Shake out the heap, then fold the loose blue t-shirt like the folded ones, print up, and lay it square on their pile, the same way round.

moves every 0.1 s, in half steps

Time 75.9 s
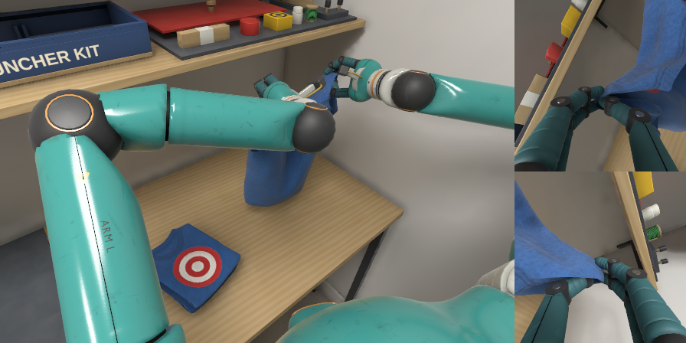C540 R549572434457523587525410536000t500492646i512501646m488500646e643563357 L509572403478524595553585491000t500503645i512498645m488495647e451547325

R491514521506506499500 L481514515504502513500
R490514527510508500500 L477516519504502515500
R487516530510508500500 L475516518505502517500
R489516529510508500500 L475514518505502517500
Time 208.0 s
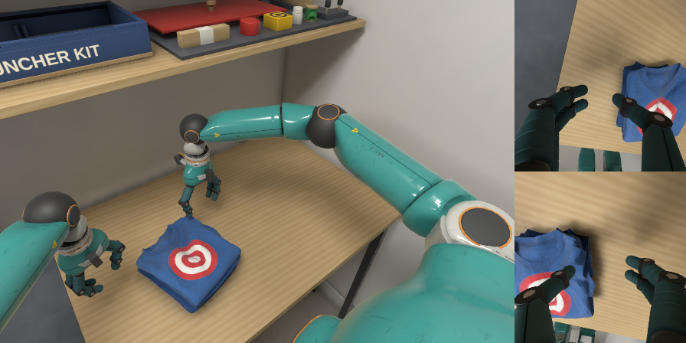C540 R467653402497600496556505583072t500455646i512544647m488544647e540583392 L425648341501599516557486581034t500526645i512474646m488475647e430585256

R532480517498500502500
R534480517
R538484518498500502500e538480518
R540484518
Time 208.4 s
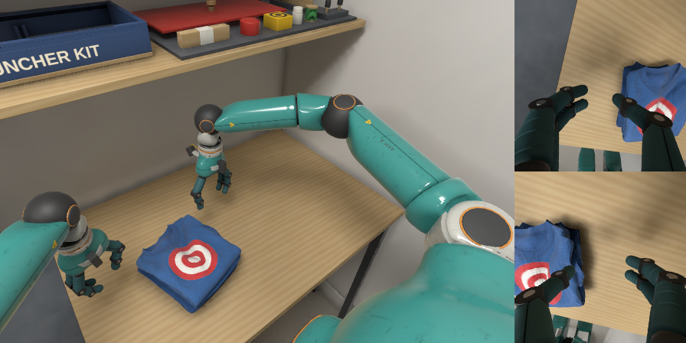C540 R475648406496600494556507583072t500455646i512544647m488544647e548580396 L425648341501599516557486581034t500526645i512474646m488475647e430585256

R543488521
R543492521498500500500
R536496518
R526498512498500502500
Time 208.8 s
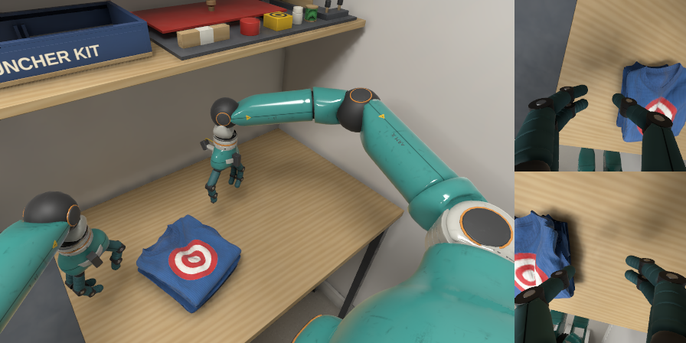C540 R483647409495600493556508583072t500455646i512544647m488544647e557578399 L425648341501599516557486581034t500526645i512474646m488475647e430585256

R515500506
hold
hold
hold
R496500497500508498500t500508500i500492500m500491500
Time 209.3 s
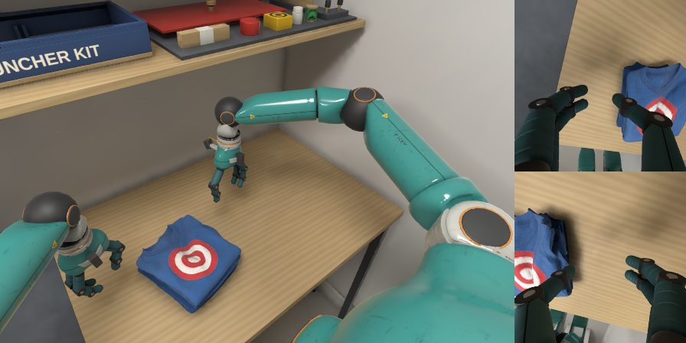C540 R484647410495600493556509583072t500455646i512544647m488544647e559578400 L425648341501599516557486581034t500526645i512474646m488475647e430585256

R495500493500516498500t500512500i500488500m500488500
R492500487500522498500t500512500i500488500m500488500
R489500480498528498500i500493500m500494500
R487500478498532498500t500509498i500493499m500493499
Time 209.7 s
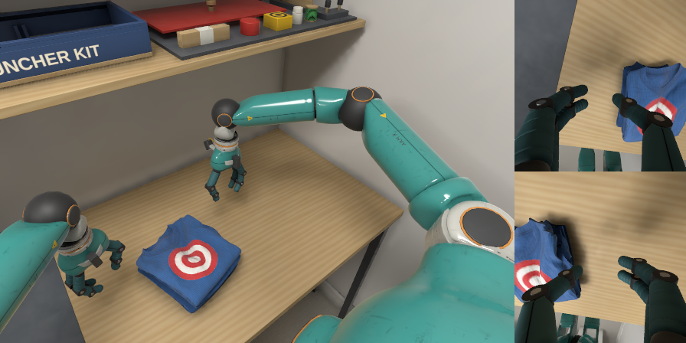C540 R482647407495600493568508573049t500467646i512533647m488533647e558577400 L425648341501599516557486581034t500526645i512474646m488475647e430585256

R487502478500532498500t500503500i500497500m500497500
R487502478500532498500t500509498i500493499m500493499
R485502477500532498500t500519495i500485497m500485497
R486502475501532496500t500504500i500496500m500497500
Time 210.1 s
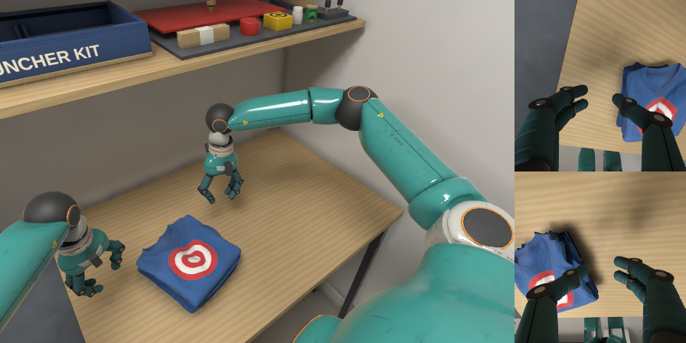C540 R480647402495600494584507554030t500477644i512525646m488525645e555576398 L425648341501599516557486581034t500526645i512474646m488475647e430585256

R486504475499532496500t500494502i500503501m500503501
R486504475498532498500
R484504475500532498500
R484504473500532498500e480490489
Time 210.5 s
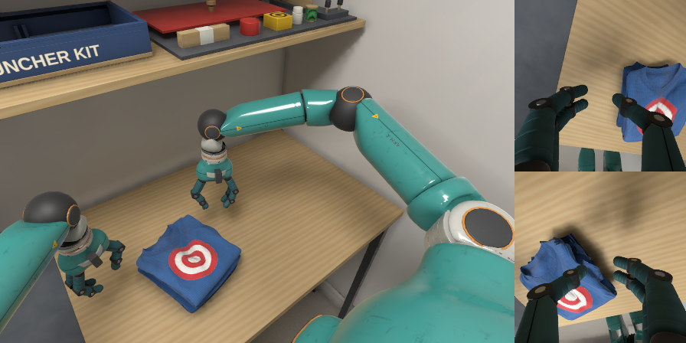C540 R476648397496600495595505532037t500472645i512527647m488527646e551576397 L425648341501599516557486581034t500526645i512474646m488475647e430585256

R484504473500532498500
R484506471500532498500t500499500
R484506471500532498500
R482510471500532498500
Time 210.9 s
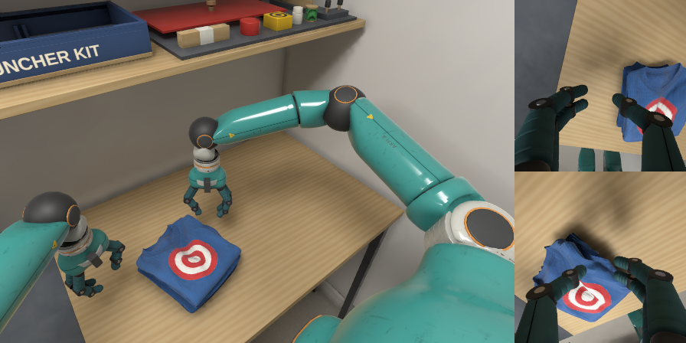C540 R473649391497600496600504508039t500471645i512527647m488527646e547574394 L425648341501599516557486581034t500526645i512474646m488475647e430585256

R480516471500532498500
R481522469500532498500
R481524469500530498500
R484520473500526498500
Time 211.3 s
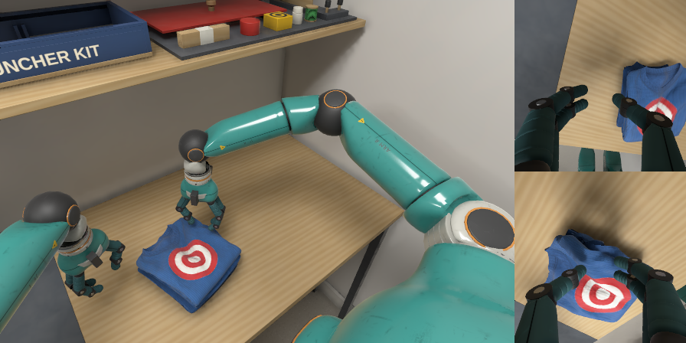C540 R469653384498600497599502484039t500471646i512527647m488527646e541575391 L425648341501599516557486581034t500526645i512474646m488475647e430585256

R489516482500518498500
R495512491500510500500
R498514498
R500516500
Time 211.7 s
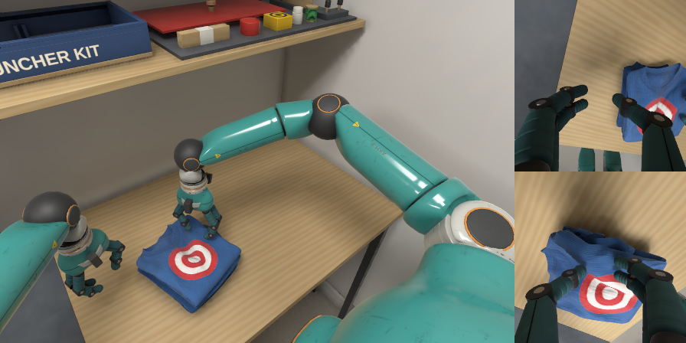C540 R467657382498600497597501475039t500471646i512527647m488527646e539577390 L425648341501599516557486581034t500526645i512474646m488475647e430585256

R500520500
R500522500
R500522500
R500522500
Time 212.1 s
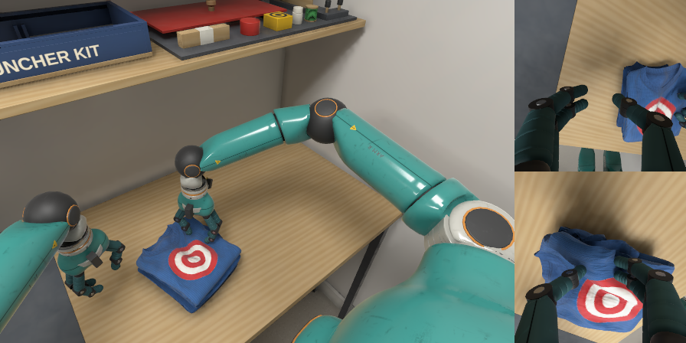C540 R467661382498600497597501475039t500471646i512527647m488527646e538579390 L425648341501599516557486581034t500526645i512474646m488475647e430585256

R500522500
R500518500
R502514500
R502514500
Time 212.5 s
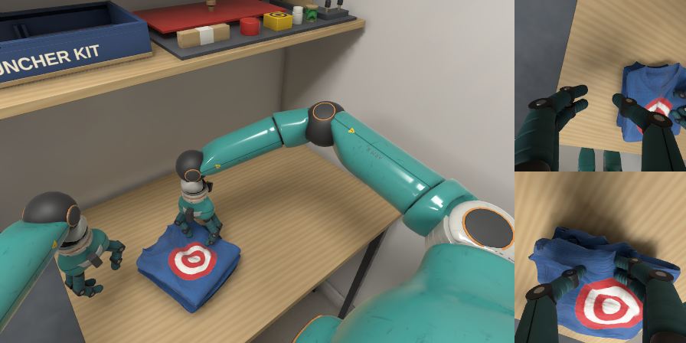C540 R467664381498600497597501475039t500471645i512527646m488527646e538581390 L425648341501599516557486581034t500526645i512474646m488475647e430585256

Rm500502501
R500512502
Ri500502501
hold
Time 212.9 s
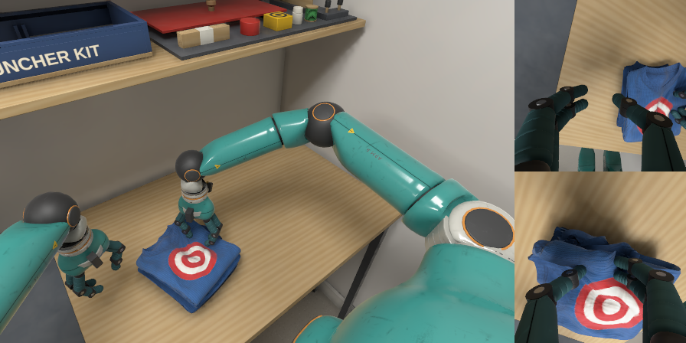C540 R467664381498600497597501475039t500471645i512527646m488527646e538581390 L425648341501599516557486581034t500526645i512474646m488475647e430585257

hold
R502500502m500503502
R502486502
R500470502
R502456502
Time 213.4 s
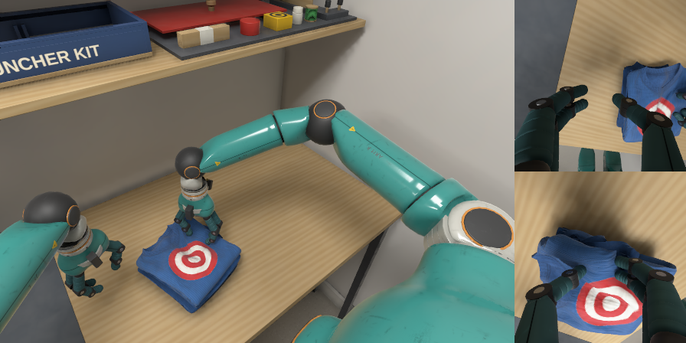C540 R467661382498600497597501475040t500471645i512529647m488529648e539579390 L425648341501599516557486581034t500526645i512474646m488475647e430585256

R510452512m500500499
R519456521i500499500m500499499e523468508
R522462528m500498499
R523470532
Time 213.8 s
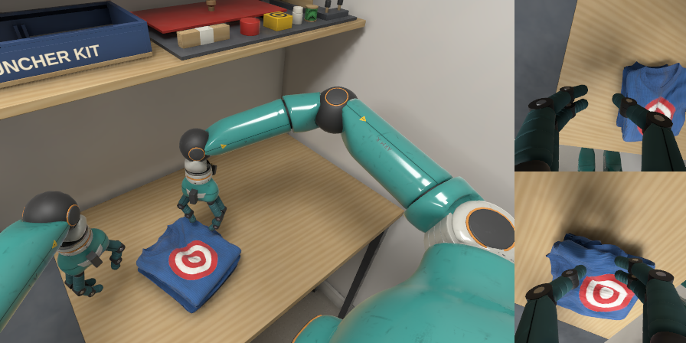C540 R470651386498600497597502475040t500471645i512528647m488529647e543573391 L425648341501599516557486581034t500526645i512474646m488475647e430585256

R527476535
R527480535
R529484537
R530486539
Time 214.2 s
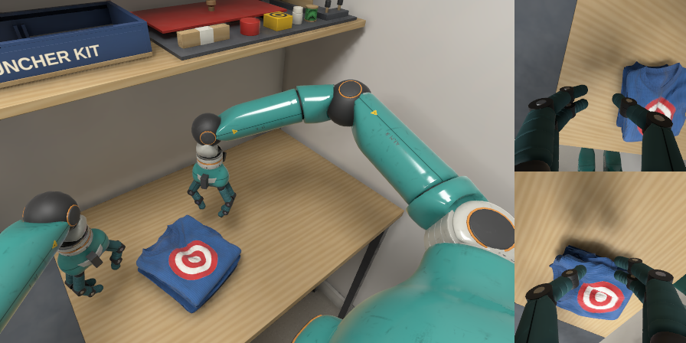C540 R476646393497600497597502475039t500471645i512528647m488528647e550571395 L425648341501599516557486581034t500526645i512474646m488475647e430585256

R532488542
R532492542
R527496537
R520498527
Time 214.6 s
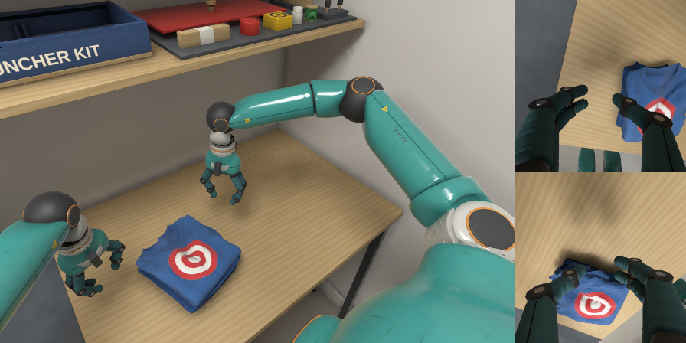C540 R483644402498600497597502475039t500471645i512528647m488528647e557571398 L425648341501599516557486581034t500526645i512474646m488475647e430585256

R510498514
hold
R500500500
hold
R502500500t500496500i500504500m500504500 L502500498t500505500i500496500m500496500
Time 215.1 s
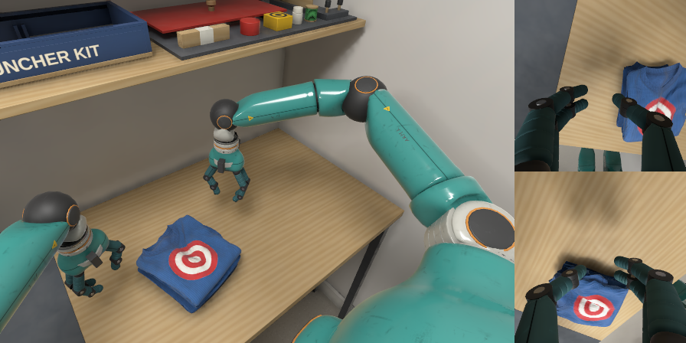C540 R484644404498600497597501475040t500471645i512528647m488528647e558571398 L425648341501599516557486581034t500526645i512474646m488475647e430585256

R513494494502496502500t500487500i500512500m500512500 L507492491502500502500t500513500i500488500m500487500
R528486488503494505500t500480500i500520500m500520500 L513484480503500505500t500521500i500480500m500479500
R545478483507490507500t500478500i500523500m500523500 L521474469503500509500t500525500i500475500m500475500
R558474479509488507500 L529468460504500511500t500518500
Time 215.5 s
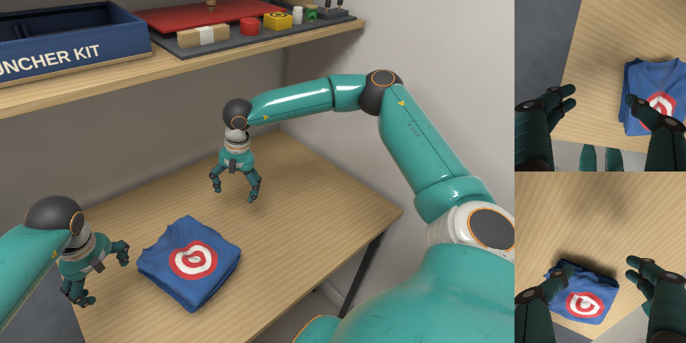C540 R492641401494600501598506481081t500450646i512549647m488549647e566568400 L429644336496598518557487581079t500549646i512453647m488453647e429582251

R562470477509486509500i500509499 L531464456504500511500
R562470477509486509500e579472502 L530464454505498509500
R562470477509486509500 L530464454505498509500
R563470476507486509500t500499500 L531464456504500511500
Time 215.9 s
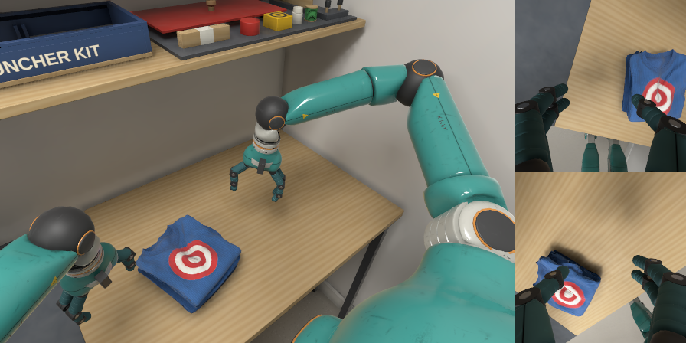C540 R505634396486599507599515492091t500445646i512554647m488554647e583562400 L435636326488597523558488581092t500555646i512446647m488446647e429577240

R563472476507486509500 L531466456504500511500
R560472479509488509500 L529466458505500509500
R549478484507490507500 L522472465503500509500
R534482487503492505500 L516480476501500506500
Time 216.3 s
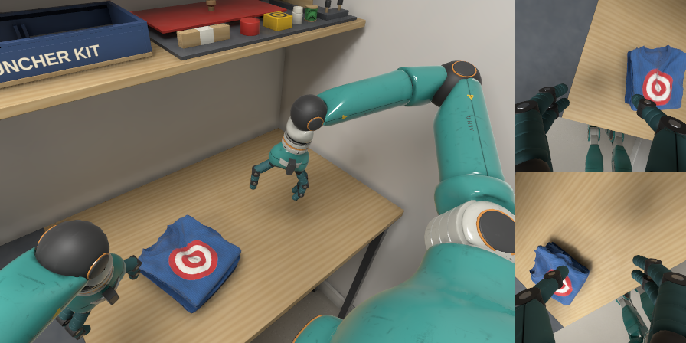C540 R517629392478597511598522502092t500445646i512554647m488554647e600561399 L440629318481595526558490581092t500555646i512446647m488446647e430572232

R517492493 L508492489
L503498496500500500500
R500500500500500498500
R500500500
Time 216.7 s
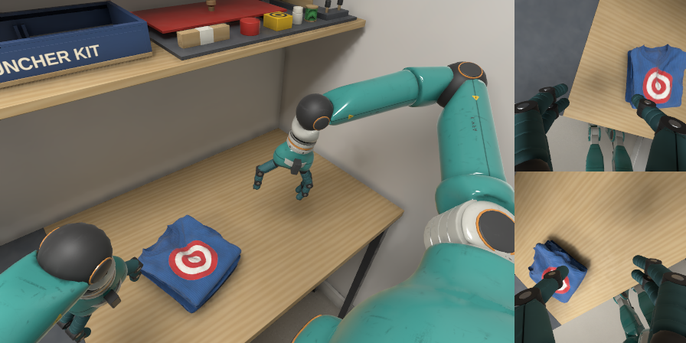C540 R518628391478597511598522503092t500445646i512554647m488554647e603562398 L441628317480595526558490581092t500555646i512446647m488446647e430571230

hold
hold
hold
hold
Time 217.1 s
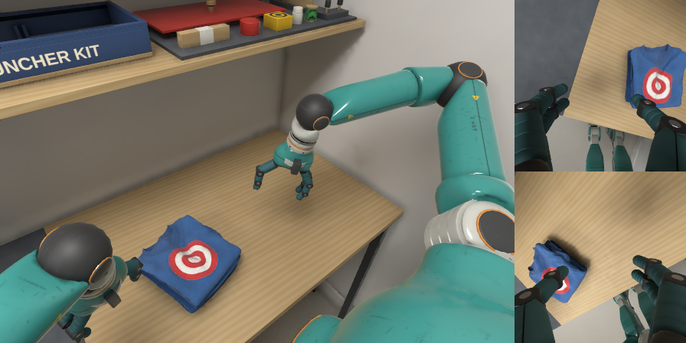C540 R518628391478597511598521503092t500445646i512554647m488554647e603562398 L441628317480595526558490581092t500555646i512446647m488446647e430571230

hold
hold
hold
hold
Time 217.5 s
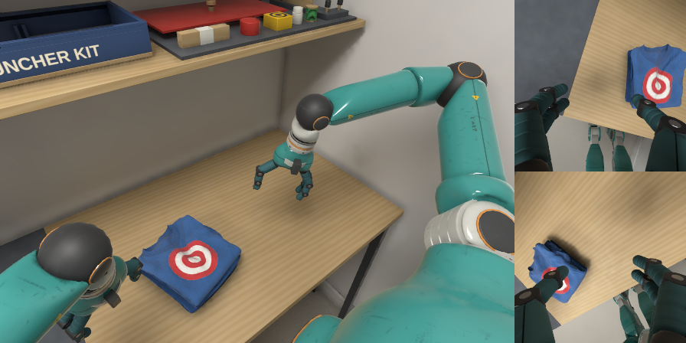C540 R518628391478597511598521503092t500445646i512554647m488554647e603562398 L441628317480595526558490581092t500555646i512446647m488446647e430571230

done
